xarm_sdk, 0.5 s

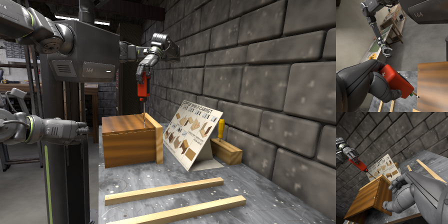R 283 -279 248, -47 85 -22, 88 45 -13, 30, tips 12 18 104, 18 61 105, 3 61 106, -10 62 102, -23 63 92. L 334 35 381, -2 3 -100, 10 100 3, 37, tips 13 -16 104, 20 -66 105, 6 -64 105, -9 -36 47, -18 -35 43. Base. Camera 740 -671 406, -37 91 -19, 92 39 5
right.set_servo_cartesian([282.9, -279.3, 248.3, -149.4, -75.1, 87.5])
right.set_gripper_position(313)
right.move_thumb(12.4, 18.3, 104.5)
right.move_index(17.8, 60.5, 105.3)
right.move_middle(3.2, 60.6, 105.6)
right.move_ring(-10.5, 61.6, 102.1)
right.move_little(-23.0, 63.2, 91.7)
left.set_servo_cartesian([334.4, 34.7, 380.9, 178.5, -1.5, 174.5])
left.set_gripper_position(385)
left.move_thumb(13.3, -16.2, 104.3)
left.move_index(20.0, -66.4, 105.0)
left.move_middle(5.5, -64.2, 105.3)
left.move_ring(-8.9, -36.0, 47.0)
left.move_little(-18.1, -34.7, 42.5)
base.move(0.0, 0.0, 0.0)

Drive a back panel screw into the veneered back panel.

right.set_servo_cartesian([282.7, -279.2, 248.4, -149.4, -75.1, 87.5])
right.move_thumb(12.5, 18.2, 104.5)
right.move_index(17.4, 61.2, 105.6)
right.move_middle(3.4, 61.3, 105.7)
right.move_ring(-10.5, 61.5, 102.2)
left.set_servo_cartesian([333.9, 34.9, 377.8, 178.5, -1.5, 174.5])
left.set_gripper_position(227)
left.move_thumb(16.4, -49.3, 92.2)
left.move_index(18.5, -50.4, 101.5)
left.move_middle(4.4, -47.4, 99.8)
left.move_ring(-9.0, -36.2, 46.7)
left.move_little(-17.8, -34.7, 42.6)
